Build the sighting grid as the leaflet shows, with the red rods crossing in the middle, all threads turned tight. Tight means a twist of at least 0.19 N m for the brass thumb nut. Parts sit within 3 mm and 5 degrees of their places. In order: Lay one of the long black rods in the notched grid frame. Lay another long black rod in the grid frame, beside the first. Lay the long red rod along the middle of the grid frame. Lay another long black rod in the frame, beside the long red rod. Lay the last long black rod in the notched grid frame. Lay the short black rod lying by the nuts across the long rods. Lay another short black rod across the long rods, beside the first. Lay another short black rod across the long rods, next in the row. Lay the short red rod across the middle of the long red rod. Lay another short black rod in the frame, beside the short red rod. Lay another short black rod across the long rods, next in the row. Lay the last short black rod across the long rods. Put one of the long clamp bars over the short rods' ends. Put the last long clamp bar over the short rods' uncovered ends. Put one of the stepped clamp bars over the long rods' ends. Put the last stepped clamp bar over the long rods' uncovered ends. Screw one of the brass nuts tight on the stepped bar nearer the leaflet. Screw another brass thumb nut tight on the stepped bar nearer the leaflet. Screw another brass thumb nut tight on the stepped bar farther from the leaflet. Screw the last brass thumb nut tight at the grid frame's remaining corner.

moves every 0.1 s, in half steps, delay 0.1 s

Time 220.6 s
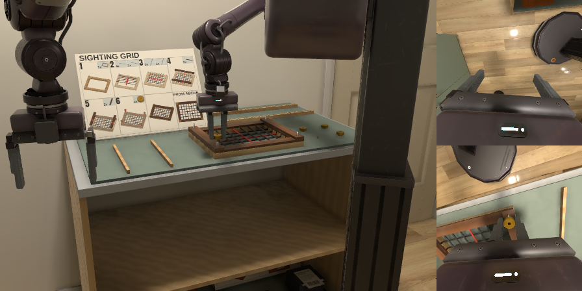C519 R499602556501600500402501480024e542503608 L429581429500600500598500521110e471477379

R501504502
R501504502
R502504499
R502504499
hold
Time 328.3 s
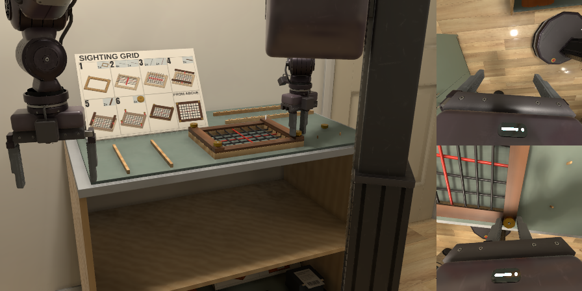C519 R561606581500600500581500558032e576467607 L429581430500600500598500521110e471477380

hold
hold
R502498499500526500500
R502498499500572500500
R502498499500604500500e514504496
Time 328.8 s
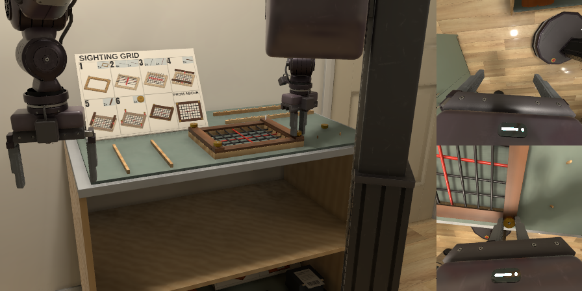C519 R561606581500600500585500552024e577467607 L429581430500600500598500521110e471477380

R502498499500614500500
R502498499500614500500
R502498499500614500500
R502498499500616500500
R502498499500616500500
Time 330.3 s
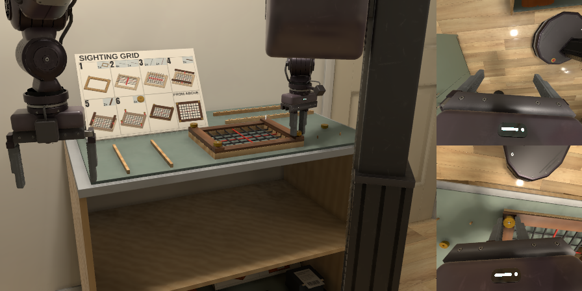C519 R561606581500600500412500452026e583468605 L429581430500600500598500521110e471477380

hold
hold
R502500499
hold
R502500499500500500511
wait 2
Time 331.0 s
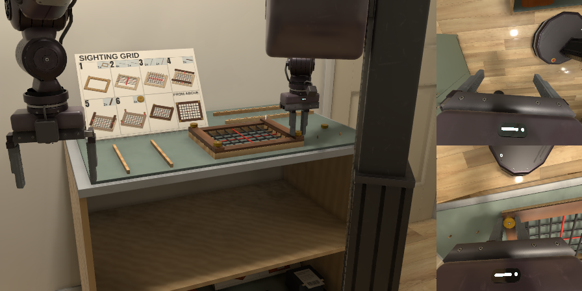C519 R561606581500600500404500471025e584468605 L429581430500600500598500521110e471477380

hold
hold
hold
R502492499
R502480499
R506468504500490500500
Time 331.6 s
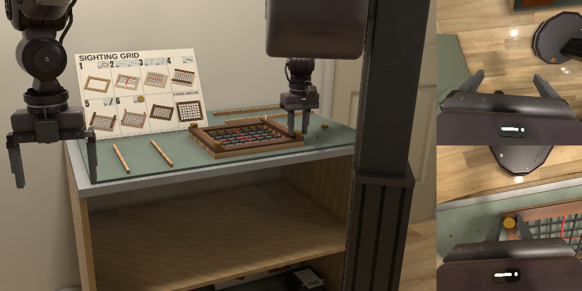C519 R561606581500600500404500471036e584467605 L429581430500600500598500521110e471477380

R512458512500472500500
R522462527500448500503
R529478539500426500500
R536490549500412500500
R536496554500404500500
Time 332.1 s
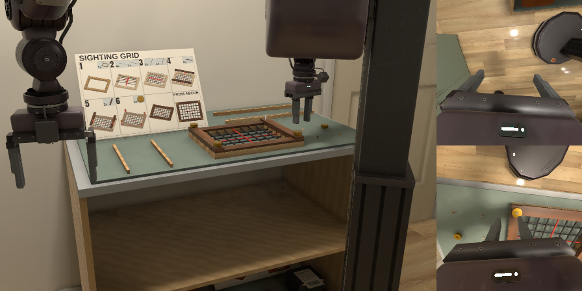C519 R565598587500600500421500438036e585456601 L429581429500600500598500521110e471477380

R537500555500402500500
R539500555500402500500
R540498552500402500500
R537498551500402500500
R538498553501402502500
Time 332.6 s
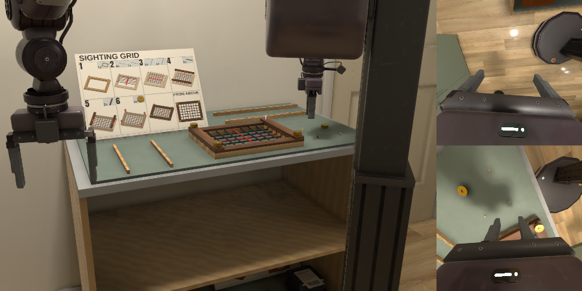C519 R575597602500600500501500400039e581452600 L429581430500600500598500521110e471477380

R538500553501402502500
R540500552502402499500
R538498553502402499500
R538498553500402500500
R537498551500404500500
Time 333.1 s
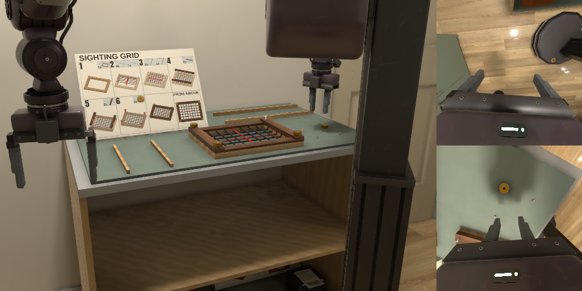C519 R585597617500600500581500441039e575453603 L429580430500600500598500521110e471477380

R534504544500416500500
R528512536502432499500
R517518523500452500500
R510520511500474500500
R505516502
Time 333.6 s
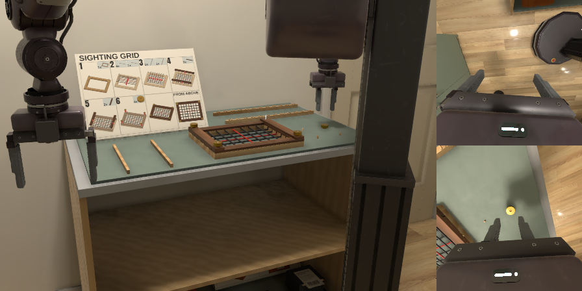C519 R593600628500600500600500508039e573460606 L429580430500600500598500521110e471477380

R502508499503498501500
hold
R501498497500500500500
hold
R502498499
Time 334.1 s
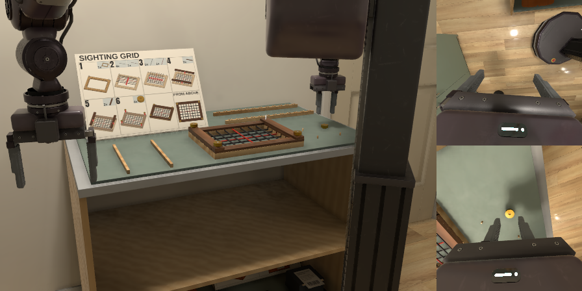C519 R593602629500600500599500513039e573462607 L429580430500600500598500521110e471477380

hold
hold
R502512499
R504526498
R503542496
R502550499
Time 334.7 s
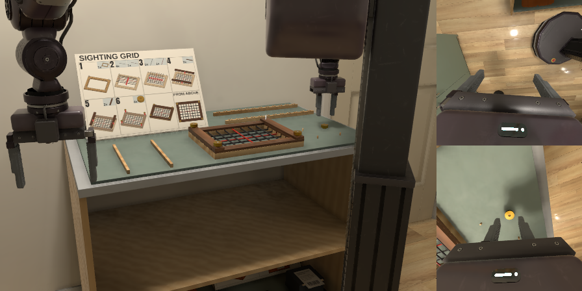C519 R594605629500600500599500512039e574465608 L429581430500600500598500521110e471477380

R502544499
R501530497
R501514497
hold
hold
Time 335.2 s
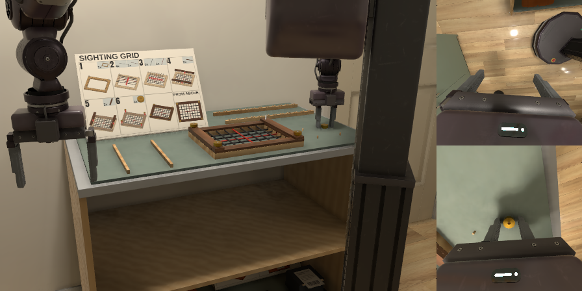C519 R594615629500600500599500512039e576474609 L429580430500600500598500521110e471477380

R501498497500500500461
hold
hold
hold
hold
hold
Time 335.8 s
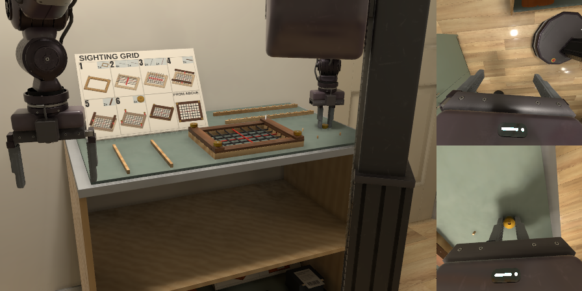C519 R594615629500600500599500512025e576474609 L429580430500600500598500521110e471477380

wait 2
R501486497
R501468497
R502444499
R498428496500498500500
R488428499500484500500
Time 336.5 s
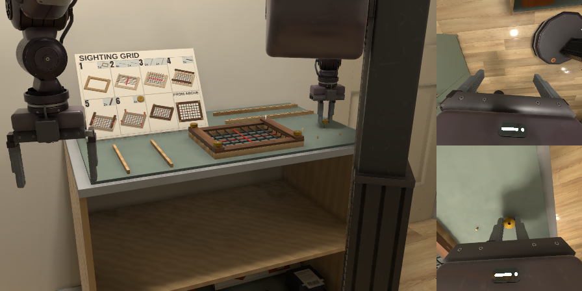C519 R594608629500600500599500512024e575468608 L429580430500600500598500521110e471477380

R474440501500466500500
R455464503500442500500
R438484505498422501500
R428494507498408501500
R425498509500402500500
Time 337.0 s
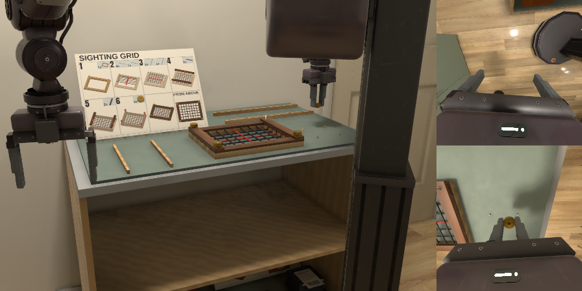C519 R584596630500600500585500552024e568456605 L429581430500600500598500521110e471477380

R424500507500402500500
R424498507500402500500
R426498506500404500500
R427498505501410502500
R438500505501422502500
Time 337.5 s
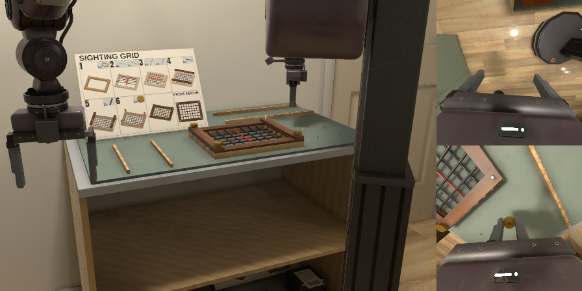C519 R563596632501600500510500599024e558455606 L429580430500600500598500521110e471477380

R453502504500440500500
R473508504500462500500
R489514501501482502500
R498510496501494502500
R499502498500498500500
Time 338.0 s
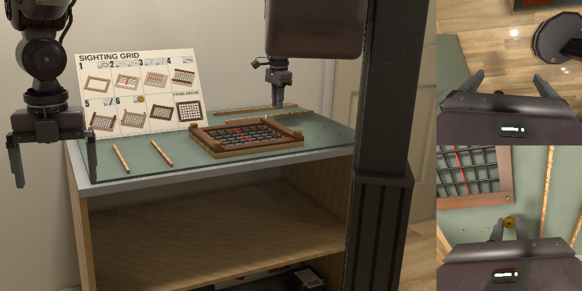C519 R552598634500600500462500593024e552457606 L429581430500600500598500521110e471477379

R499500498
hold
hold
hold
R504498498
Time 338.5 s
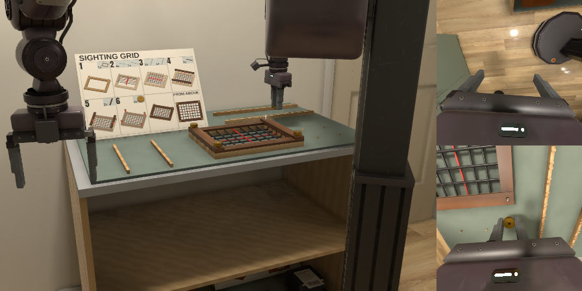C519 R551599634500600500461500592024e552457607 L429581430500600500598500521110e471477379

hold
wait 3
R503498496
hold
hold
hold
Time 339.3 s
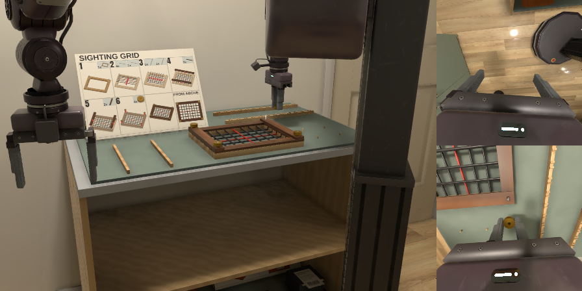C519 R552599634500600500462500592024e552457607 L429580430500600500598500521110e471477379

hold
R496498495500496500500
R489498494500490500500
R480502490500484500500
R471504485500478500500
R466504483500474500500e472502498
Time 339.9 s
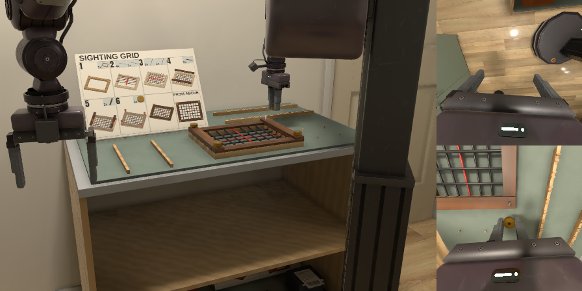C519 R548599632500600500453500588024e551458607 L429580430500600500598500521110e471477379

R466504485500474500500
R476506487501482502500
R489508492501490502500
R496508495
hold
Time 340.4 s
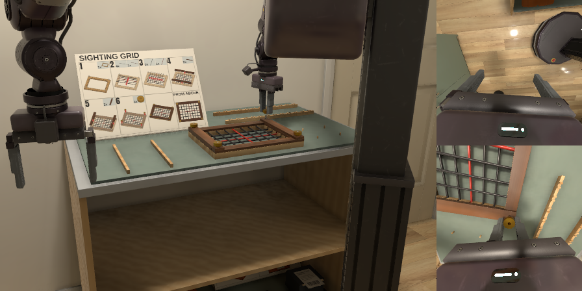C519 R541602629500600500439500579024e546459607 L429581430500600500598500521110e471477379

R502502499
R502504499
R501506497
R502504499
hold
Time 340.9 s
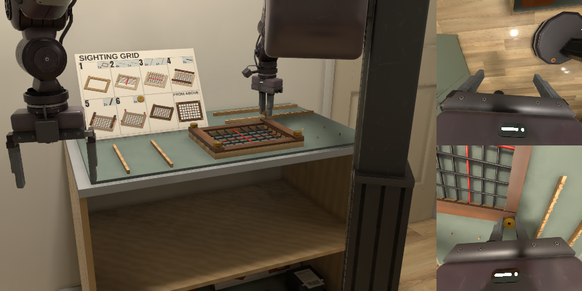C519 R541603629500600500439500579024e547461607 L429580430500600500598500521110e471477379

hold
R501498497
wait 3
R502502499
R502506499
R504508498
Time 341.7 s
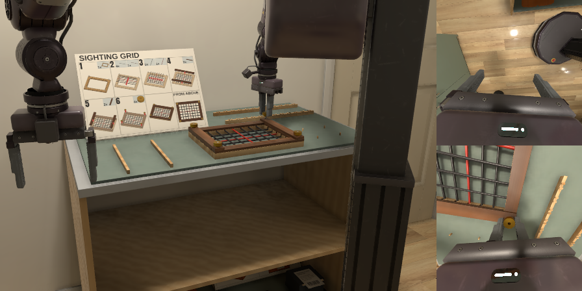C519 R541604630500600500439500579024e547461607 L429581430500600500598500521110e471477379

R503508496500506500500
R501504497500546500500
R501500497500588500500
R502500499500606500500
R502500499500608500500
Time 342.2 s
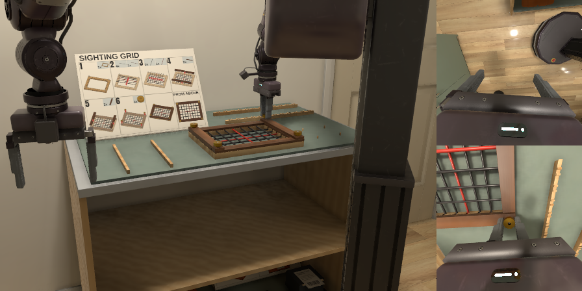C519 R541606630500600500468500595024e552463609 L429581430500600500598500521110e471477379

R502500499500610500500e537514504
R502500499500610500500
R502500499500610500500
R502500499500610500500
R502500499500610500500
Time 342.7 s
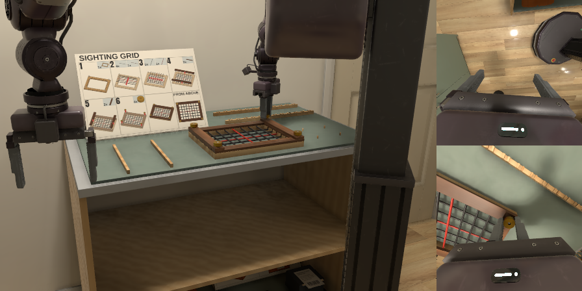C519 R541606630500600500565500576024e563466609 L429581430500600500598500521110e471477380

R501500497500610500500
R501500497500610500500
R501500497500610500500
R501500497500608500500
R501500497500608500500
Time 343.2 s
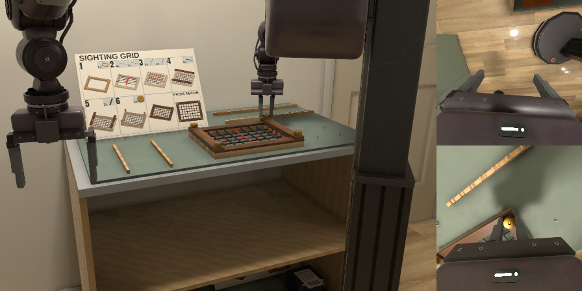C519 R542606630500600500598500482024e570469609 L429580430500600500598500521110e471477380

R501500497500610500500
R501500497500610500500
R501500497500608500500
R501500497500610500500
R501500497500610500500
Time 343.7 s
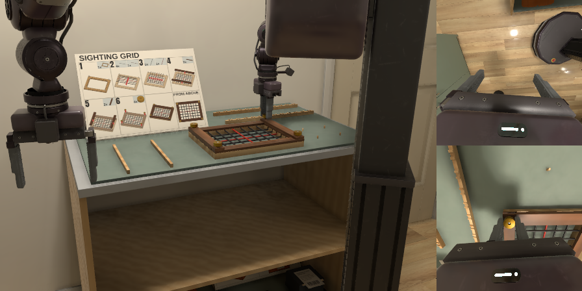C519 R542606630500600500536500407024e574471609 L429580430500600500598500521110e471477380

R501500497500610500500
R501500497500610500500
R501500497500610500500
R501500497500608500500
R501500497500602500500
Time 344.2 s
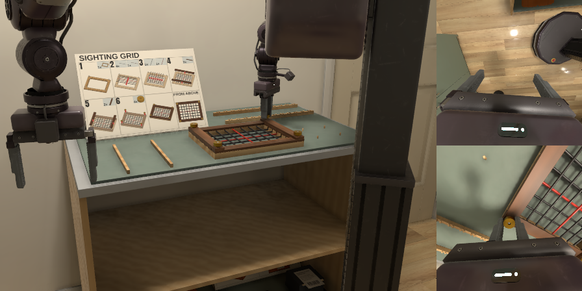C519 R542606630500600500437500422024e576472609 L429580430500600500598500521110e471477380

R501500497500564500500
R501500497500522500500
hold
hold
R501500497500500500510
R501500497500500500508
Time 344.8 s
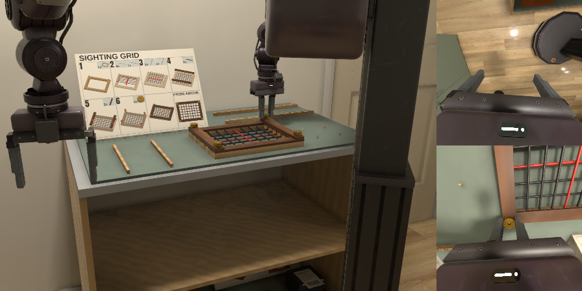C519 R542606630500600500408500461024e577473609 L429580430500600500598500521110e471477380

hold
hold
hold
hold
R502498499500472500500
R502498499500426500500
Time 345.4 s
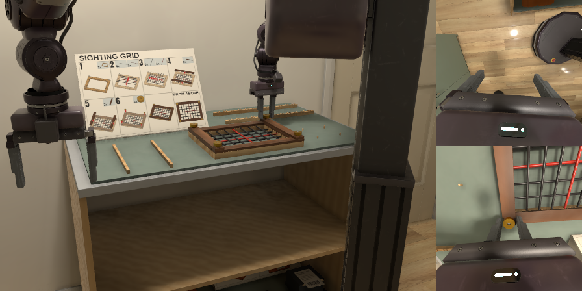C519 R541606629500600500408500461032e577473609 L429580430500600500598500521110e471477380

R500498500500396500500
R500498500500386500500
R502498499501386502500e486492502
R504496498501384502500
R503496496502384499500
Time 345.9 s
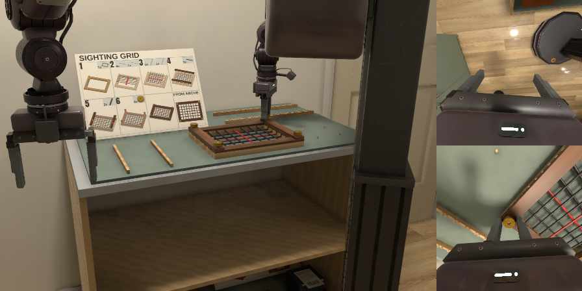C519 R541606630500600500474500404032e575472609 L429580430500600500598500521110e471477380

R499498498500384500500
R501498497500386500500
R502498499500386500500
R502498499500384500500
R502498499500384500500
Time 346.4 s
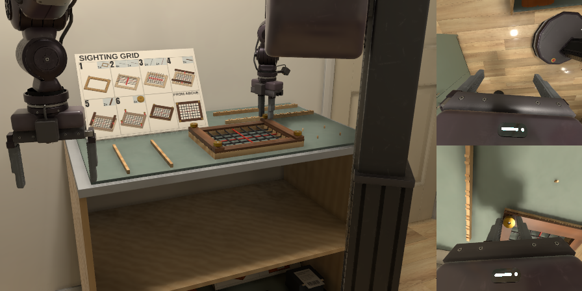C519 R541606630500600500573500432032e572470609 L429580430500600500598500521110e471476380

R501498497500386500500
R503498496500386500500e474490501
R503498496501384502500
R501498497501384502500
R502498499500386500500
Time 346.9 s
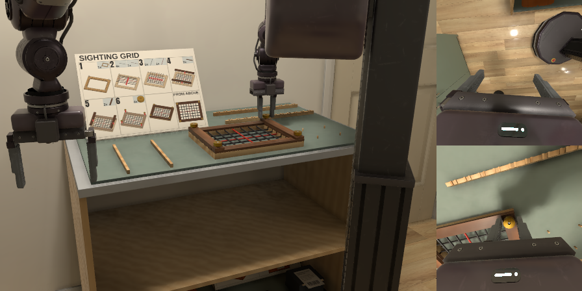C519 R542606630500600500594500534032e566467609 L429581430500600500598500521110e471477379

R502498499500386500500
R502498499500386500500
R501498497500384500500e457490498
R502496499500384500500
R502496499500384500500
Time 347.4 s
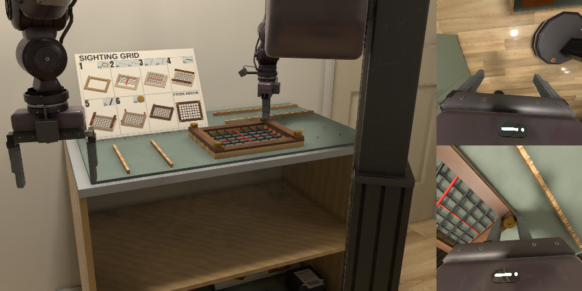C519 R541606630500600500513500599032e558464609 L429580430500600500598500521110e471477379

R501498497500386500500
R503498496500386500500
R501498497500412500468e453500493
R502498499500458500500
R502498499
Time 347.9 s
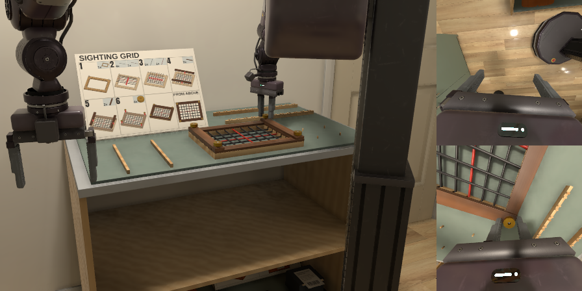C519 R541606630501600500423500564032e545463608 L429580430500600500598500521110e471477379

hold
R504498498500500500500
hold
R502498499500526500500
R502498499501572502500
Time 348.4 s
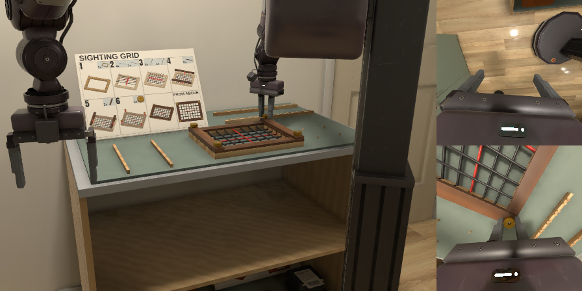C519 R541606630500600500420500560024e544463607 L429580430500600500598500521110e471477379

R502498499501604502500
R502498499500612500500
R502498499500614500500
R502498499501614502500e539510504
R501498497501614502500
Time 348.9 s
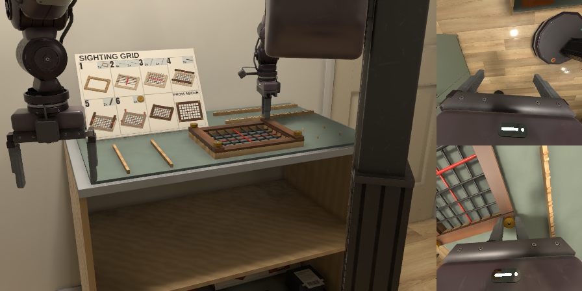C519 R541606630500600500497500600024e557464609 L429580430500600500598500521110e471477379

R501498497500614500500
R501498497500614500500
R501498497500614500500
R501498497500614500500
R501498497500614500500
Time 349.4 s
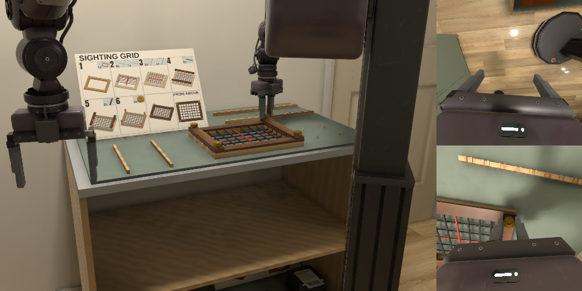C519 R541606630500600500586500550024e566467609 L429580430500600500598500521110e471477379

R501498497500614500500
R501498497500614500500
R501498497500614500500
R501498497500614500500
R501498497500614500500
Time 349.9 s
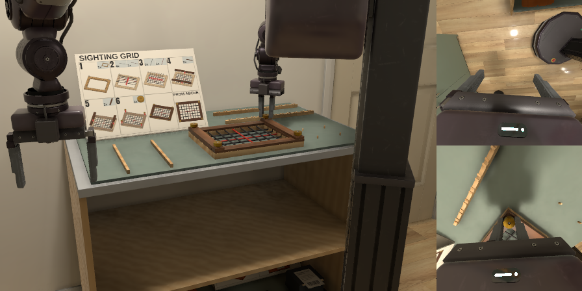C519 R542606630500600500585500447024e572469609 L429580430500600500598500521110e471477380

R501498497500614500500
R499498498500614500500
R499498498500614500500
R499498498500614500500
R501498497500614500500
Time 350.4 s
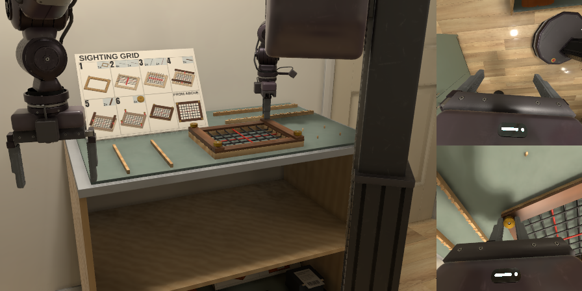C519 R542606630500600500494500400024e575471609 L429580430500600500598500521110e471477380

R501498497500614500500
R501498497500614500500
R501498497500614500500
R501498497500614500500
R501498497500588500500
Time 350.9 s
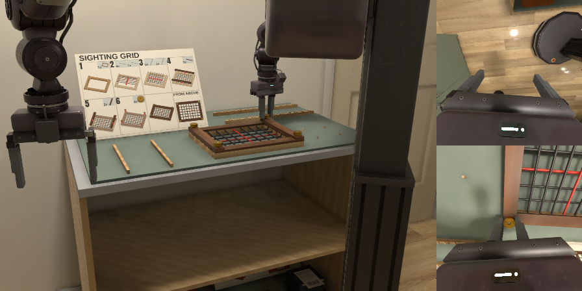C519 R542606630500600500409500458024e577473609 L429580430500600500598500521110e471477380

R501498497500544500500
hold
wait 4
R499498498
hold
hold
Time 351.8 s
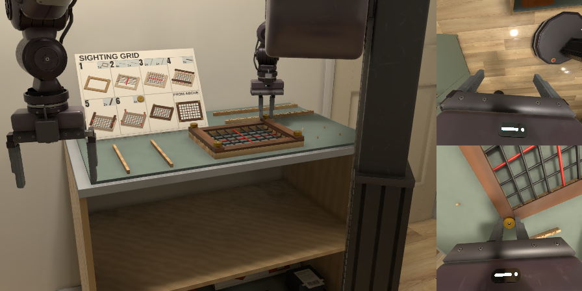C519 R541606630500600500400500497024e578473608 L429580430500600500598500521110e471477380

R499498498500500500510
R499498498500500500508
hold
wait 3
R503498496500474500500
R504498498500426500500
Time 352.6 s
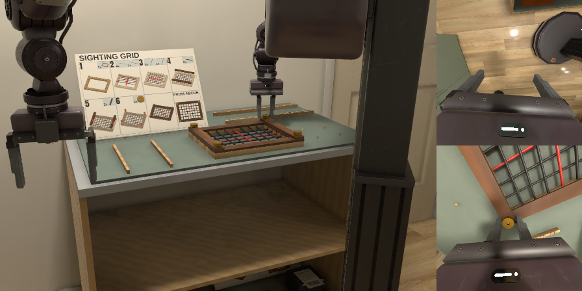C519 R541606630500600500400500497032e578474609 L429581430500600500598500521110e471477380

R504498498500394500500
R504498498500384500500
R501498497500382500500e486494502
R501498497500384500500
R502498499500384500500
